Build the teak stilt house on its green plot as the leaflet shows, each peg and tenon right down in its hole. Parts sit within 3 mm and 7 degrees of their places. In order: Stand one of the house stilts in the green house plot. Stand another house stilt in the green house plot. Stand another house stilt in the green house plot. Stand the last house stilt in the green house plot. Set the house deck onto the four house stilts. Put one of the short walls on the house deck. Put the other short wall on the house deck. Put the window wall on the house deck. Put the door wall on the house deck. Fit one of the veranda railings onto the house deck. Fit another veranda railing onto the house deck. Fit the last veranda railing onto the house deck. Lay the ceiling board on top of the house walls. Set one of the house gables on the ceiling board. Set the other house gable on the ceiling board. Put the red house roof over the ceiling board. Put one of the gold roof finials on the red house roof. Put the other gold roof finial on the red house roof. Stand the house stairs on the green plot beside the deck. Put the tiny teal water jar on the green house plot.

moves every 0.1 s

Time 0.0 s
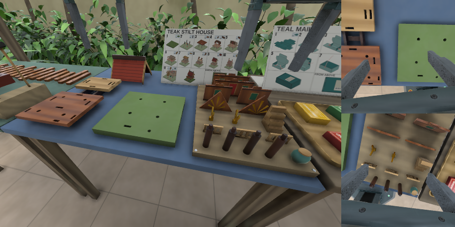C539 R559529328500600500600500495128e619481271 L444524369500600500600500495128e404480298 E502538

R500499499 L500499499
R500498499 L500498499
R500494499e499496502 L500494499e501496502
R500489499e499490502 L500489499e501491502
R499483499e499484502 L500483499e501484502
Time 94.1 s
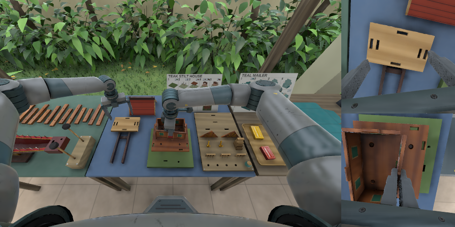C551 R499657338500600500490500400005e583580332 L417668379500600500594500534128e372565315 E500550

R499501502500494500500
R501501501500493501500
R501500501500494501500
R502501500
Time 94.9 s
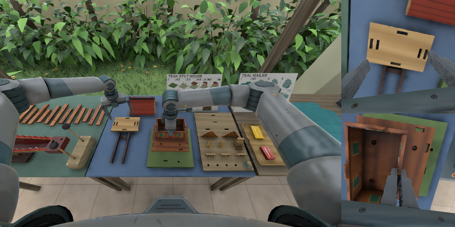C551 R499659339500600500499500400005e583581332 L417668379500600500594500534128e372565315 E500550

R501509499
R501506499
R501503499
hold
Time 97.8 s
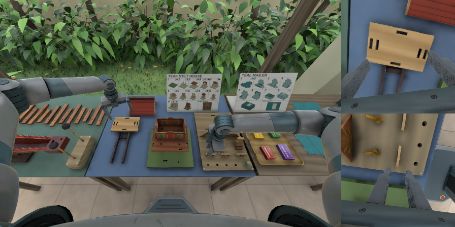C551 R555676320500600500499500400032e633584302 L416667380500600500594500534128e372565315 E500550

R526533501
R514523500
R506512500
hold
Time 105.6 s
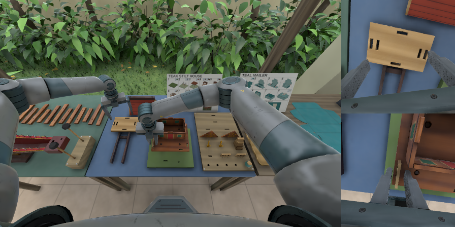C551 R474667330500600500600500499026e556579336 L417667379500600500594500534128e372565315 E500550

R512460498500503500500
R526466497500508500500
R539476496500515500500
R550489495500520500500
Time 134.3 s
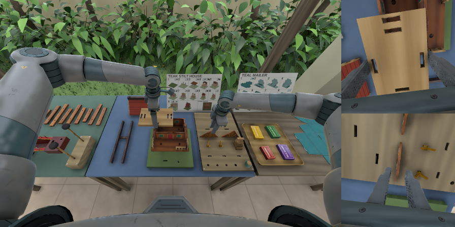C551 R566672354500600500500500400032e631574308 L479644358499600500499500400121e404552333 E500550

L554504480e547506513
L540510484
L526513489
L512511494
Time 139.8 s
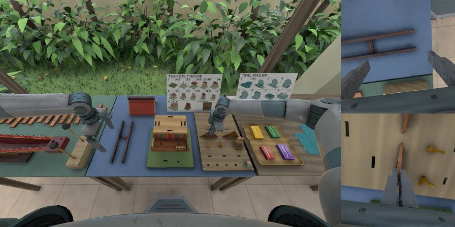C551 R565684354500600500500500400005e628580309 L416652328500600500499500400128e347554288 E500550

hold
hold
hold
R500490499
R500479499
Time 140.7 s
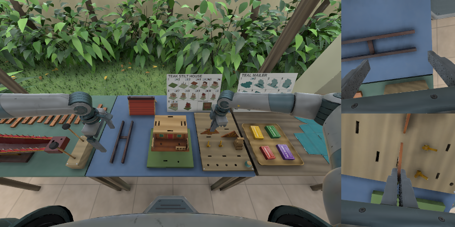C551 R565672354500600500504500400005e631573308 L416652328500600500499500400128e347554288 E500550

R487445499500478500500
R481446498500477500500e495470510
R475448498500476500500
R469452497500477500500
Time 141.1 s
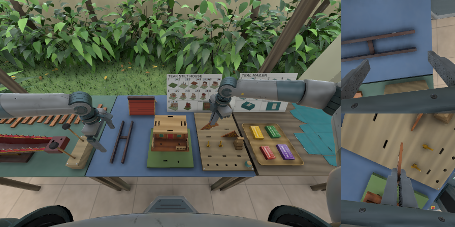C551 R559651354500600501532501405005e630563311 L416652328500600500499500400128e347554288 E500550

R463457498499476500500
R458463497499477500500
R452470497500476500500
R449475497500477500500
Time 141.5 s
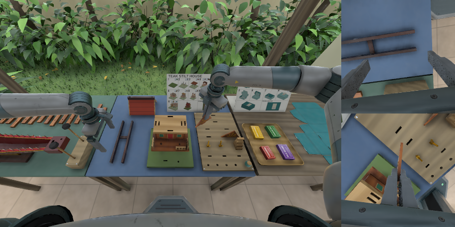C551 R545638354500600500557500418005e622557318 L416652328500600500499500400128e347554288 E500550

R447480497500477500500
R446482498500477500500e455490527
R445483497500476500500e453489525
R446483497500476500500
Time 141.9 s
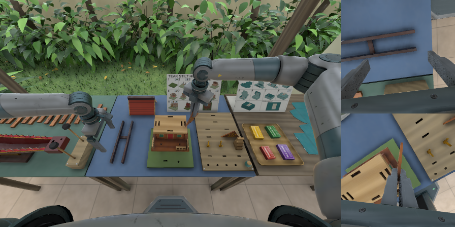C551 R527632353500600500577500437005e607553327 L416652328500600500499500400128e347554288 E500550

R446483497500477501500
R446483497500477501500
R445485497501477501500
R445486497501476500500
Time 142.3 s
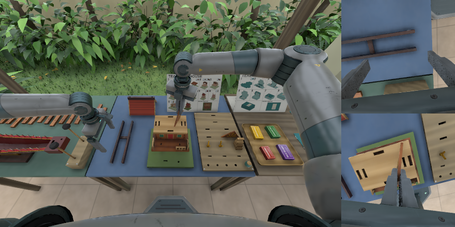C551 R508627353500600500592500460005e591551334 L416652328500600500499500400128e347554288 E500550

R445491497501477500500
R446497497500477500500
R451508497500479501500
R460518497500481501500
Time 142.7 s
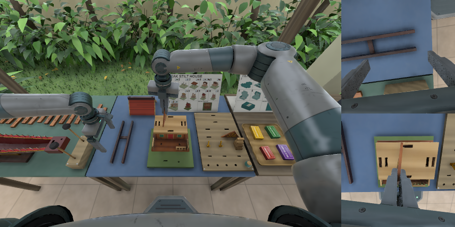C551 R490626352500600500599499487005e573551338 L416652328500600500499500400128e348554288 E500550

R473524497501487501500
R486524498501492501500
R495516499
hold
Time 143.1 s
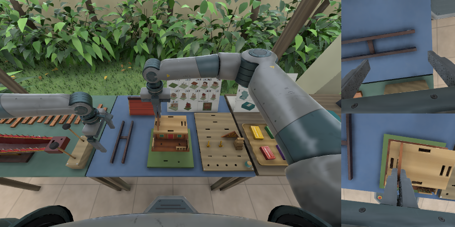C551 R483633352500600500600500498005e567556338 L416652328500600500499500400128e348554288 E500550

R500501499500500500500
hold
hold
hold
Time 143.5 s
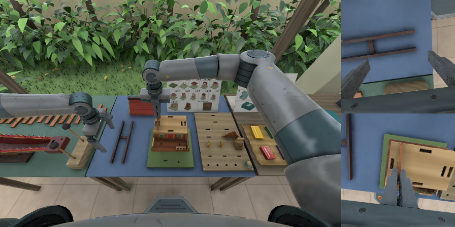C551 R482634352500600500600500499005e566556339 L416652328500600500499500400128e348554288 E500550

R502502499
R503505499
R503508499
R502510499
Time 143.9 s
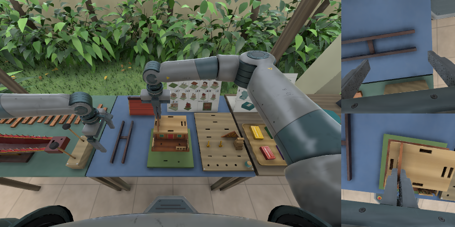C551 R483635352500600500600500499005e566557339 L416652328500600500499500400128e348554288 E500550

R501511499
R501511499
hold
hold
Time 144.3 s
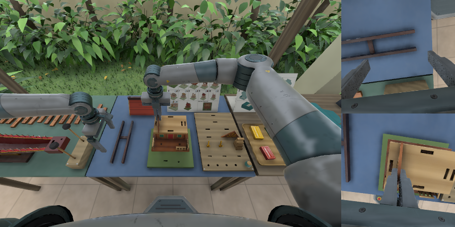C551 R483639352500600500600500499005e566559338 L416652328500600500499500400128e348554288 E500550

R501501499
hold
hold
R501501499500500500521
hold
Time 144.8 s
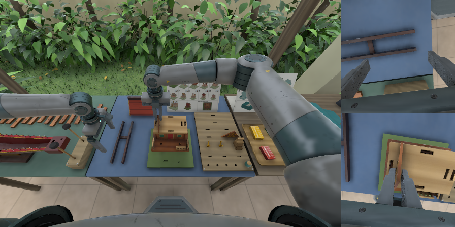C551 R483639352500600500600500499014e566560339 L416652328500600500499500400128e348554289 E500550

hold
hold
R501491498
R501477499
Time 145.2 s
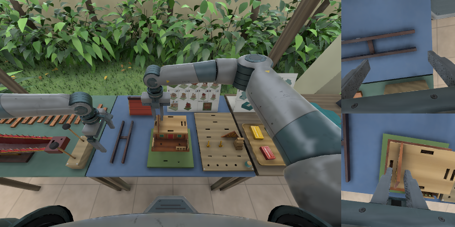C551 R483639352500600500600500499026e566559338 L416652328500600500499500400128e348554288 E500550

R503462499e502476501
R506452499500501500500e504470500
R514452499500504500500e514470498
R528461499500509500500e524477497 Le500500503
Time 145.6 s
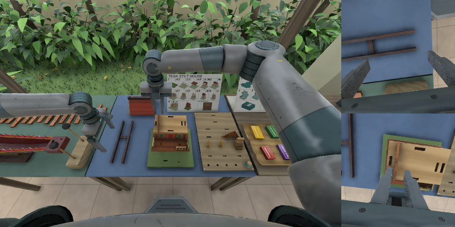C551 R484625352500600500600500497026e568550338 L416652328500600500499500400128e348554288 E500550

R544477500500515500500e540485494
R558493500500520500500
R566509500500523500500
R568517500500525500500
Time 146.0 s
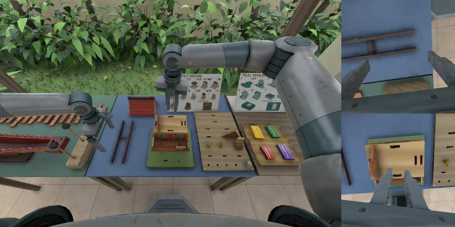C551 R504621352500600501596500473026e584546335 L416652328500600500499500400128e348554289 E500550

R568522500499525500500
R568525499499525500500
R568526499499525500503
R568526500500525500500
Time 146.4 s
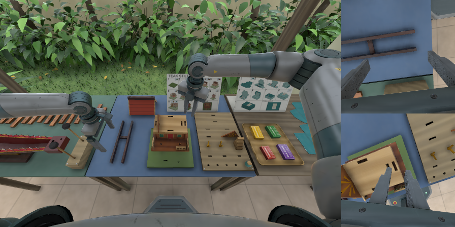C551 R524629353500600500586500449029e605551328 L416652328500600500499500400128e347554288 E500550

R568526500500525499500e550513472
R568526500500524499500e550510469
R568525500500524499500
R567526500500525500500
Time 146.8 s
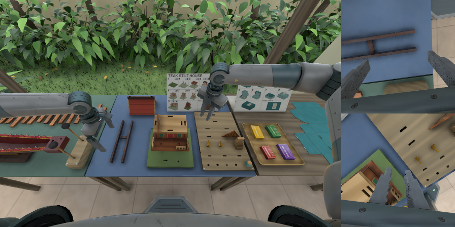C551 R546637353500600500568500427029e622555318 L416651328500600500499500400128e347553288 E500550

R567525500500525500503
R567526500500525500500
R568526500500524500500
R568526500500525499500e531510465
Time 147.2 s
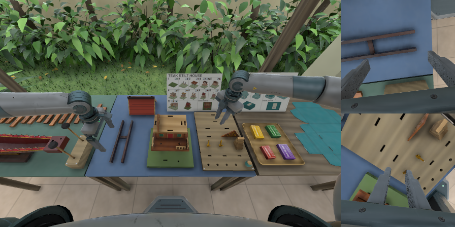C551 R572647354499600500541500409032e637560305 L416651328500600500499500400128e347553288 E500550

R566527501501525499500e527508467
R564530500501525499500e522508471
R560536500501524500500
R554540500500522500500
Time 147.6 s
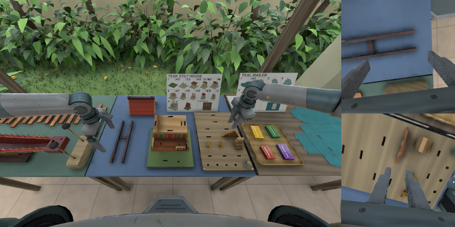C551 R593659354500600500512500401032e645563294 L416652329500600500499500400128e347554289 E500550

R542540500500518500500
R528536500
R515526500501505499500
hold
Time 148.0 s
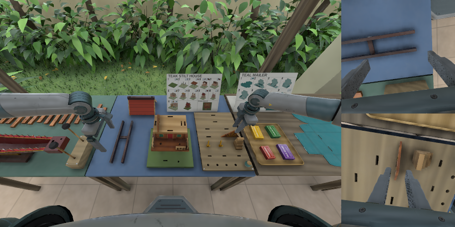C551 R602671354500600500500500400032e647569290 L416651329500600500499500400128e347554288 E500550

hold
hold
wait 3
R499499499
hold
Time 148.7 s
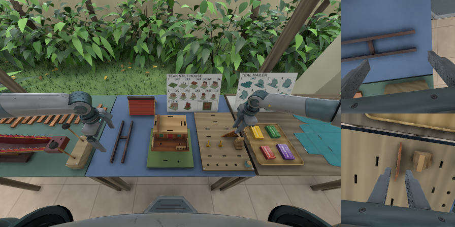C551 R603671354500600500500500400032e647569290 L416652329500600500499500400128e347554289 E500550

hold
R499507499
R499515499
R500523499
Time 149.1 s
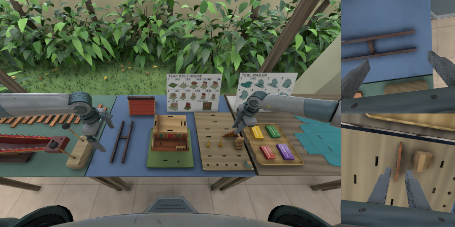C551 R602674354500600500500500400032e647570290 L416652329500600500499500400128e347554289 E500550

R500526500
R500524500
R500519499
R500512499
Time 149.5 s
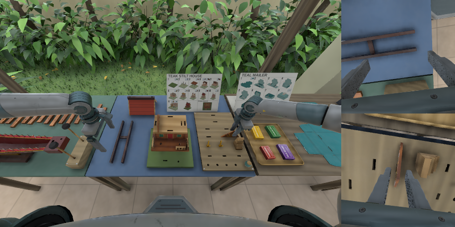C551 R602682354500600500500500400032e645574292 L416652328500600500499500400128e347554288 E500550

hold
hold
R499499499500500500468
hold
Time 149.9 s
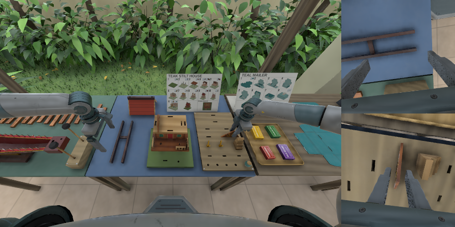C551 R603684354500600500500500400023e644575292 L416652328500600500499500400128e347554289 E500550

hold
hold
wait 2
R500489499
R499479499
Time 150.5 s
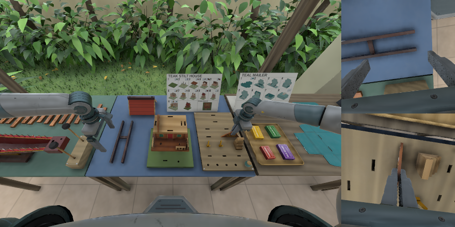C551 R602683354500600500500500400005e644575292 L416652328500600500499500400128e347554288 E500550

R493467499500497501500e503482501
R484461498500492501500e501481504
R474460498500486500500
R467463497500481500500
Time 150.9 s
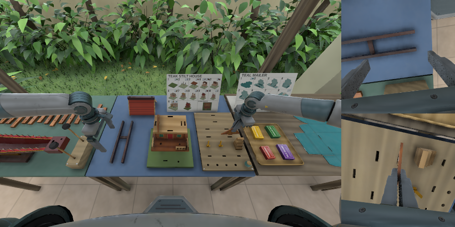C551 R598672354500600500507501400005e646569292 L416652329500600500499500400128e347554289 E500550

R461467498500478500500
R458470498499477500500
R456472498499477500500
R456473497500477500500
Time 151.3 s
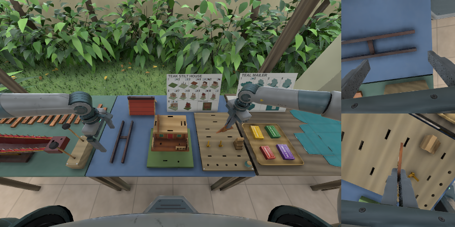C551 R584661354500600500533500406005e642566297 L416652329500600500499500400128e347554289 E500550

R456474497500477500500
R456474497500476500500
R455474497500476500500e477489526
R455474497500476500500e476487526
